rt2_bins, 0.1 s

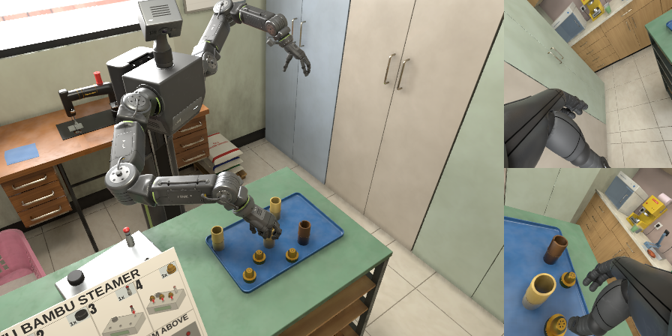R 611 -338 122, -2 7 -100, 98 20 -1, 46, tips 13 10 105, 20 69 105, 5 69 105, -8 34 55, -18 33 49. L 414 390 295, 0 0 -100, -100 0 0, 81, tips 13 10 103, 18 -89 104, 3 -90 105, -11 -90 102, -24 -88 86. Base. Camera 915 -991 929, -36 70 -62, 89 45 -2

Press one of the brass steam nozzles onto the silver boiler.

0 142 135 125 125 127 126 109 128 128 128 128 128 128 128 128 128 128 128 128 128 128 128 128 128 128 128 128 128 0 128 128 128 128 128 128 128 128 128 128 128 128 128 128 128 128 128 128
